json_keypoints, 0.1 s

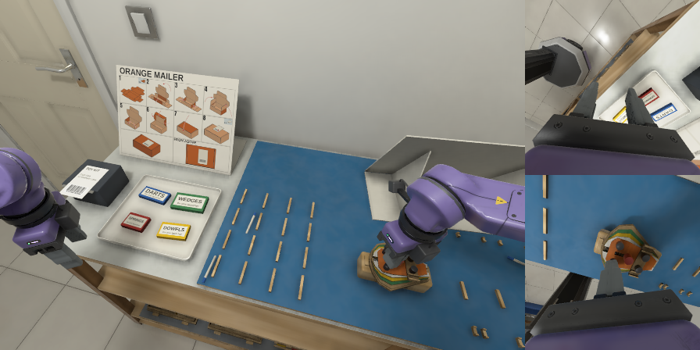R 392 -247 115, 0 0 -100, 33 -94 0, 0. L 359 398 146, 0 0 -100, 93 37 0, 50. Base. Camera 132 5 623, 69 4 -72, 6 -100 0
{"right": {"points": [392.0, -247.3, 235.3, 388.7, -238.0, 115.3, 395.3, -256.9, 115.3]}, "left": {"points": [359.6, 398.4, 265.5, 391.6, 411.4, 145.4, 326.7, 385.5, 145.6]}, "base": [0.0, 0.0, 0.000]}

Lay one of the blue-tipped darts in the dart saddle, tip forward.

{"right": {"points": [401.9, -213.6, 256.2, 396.4, -196.1, 136.2, 407.5, -231.4, 136.2]}, "left": {"points": [358.1, 398.9, 265.9, 390.3, 411.9, 145.8, 325.4, 386.0, 146.0]}, "base": [-0.1, 0.0, 0.000]}
